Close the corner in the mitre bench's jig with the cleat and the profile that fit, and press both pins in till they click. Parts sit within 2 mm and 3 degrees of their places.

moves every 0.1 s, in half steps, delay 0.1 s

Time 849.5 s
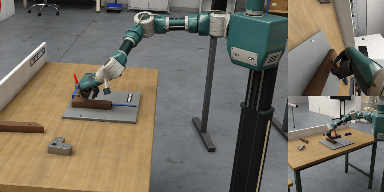C521 R446673702496583556400498497011t515529624i515565625m506543574r490540566l478539559e504597744

hold
R504502501t500496500i500505501
R506480502i500506501
R508448503t500492500i500512501
R515420503t500498500i500504500
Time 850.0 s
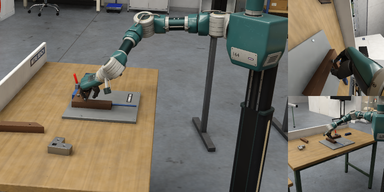C521 R446673702497583556400499496015t515526624i515568626m506543574r490540566l478539559e505597745

R532410507498500499500t500494500i500505499
R543412508t500498500i500499499
R546420510t500492500i500505500
R545430509t500497500i500502500
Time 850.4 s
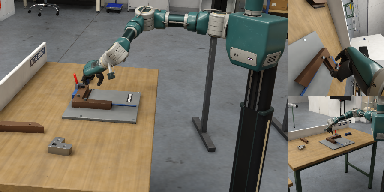C521 R451656703498583555400500496024t515520624i515574625m506543574r490540566l478539559e506590752

R536448508t500493500i500507500
R525466503t500495500
R513482502
R507492500
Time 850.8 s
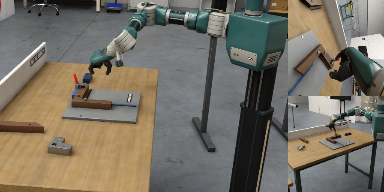C521 R458645705498583555400500496033t515514624i515580625m506543574r490540566l478539559e507586757

hold
hold
hold
hold
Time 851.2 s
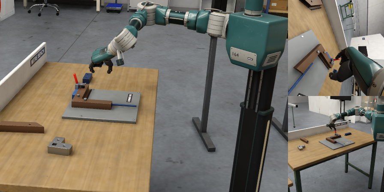C521 R458644705498583555400500496035t515512624i515581625m506543574r490540566l478539559e507586757

hold
hold
hold
hold
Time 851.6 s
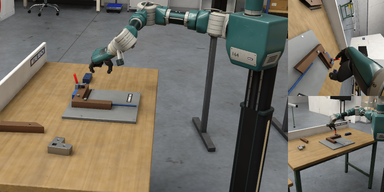C521 R458644705498583556400500496035t515512624i515581625m506543574r490540566l478539559e507586757

hold
hold
hold
hold
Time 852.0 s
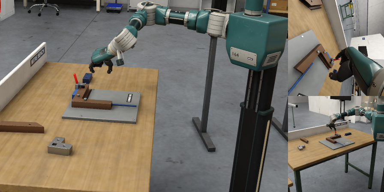C521 R458644705498583556400500496035t515512624i515581625m506543574r490540566l478539559e507586757

done
